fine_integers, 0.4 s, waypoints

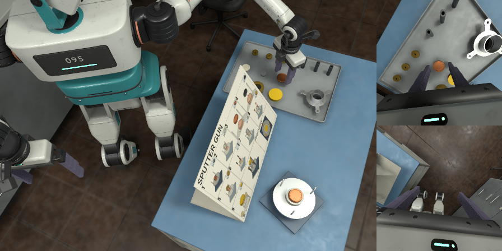R 433 -79 358, 0 0 -100, 0 -100 0, 128. L 20 649 39, 0 0 -100, 94 35 0, 60. Base. Camera 726 337 1127, -44 -6 -89, 9 99 -12
43310,-7923,35767,-31411,2,-8,12800,2017,64852,3853,-17975,-25763,22,5965,0,0,0

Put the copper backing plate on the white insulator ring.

43312,-7927,35760,-31413,3,0,12800,1923,64807,2709,-17962,-25775,33,5965,-1,2,-1
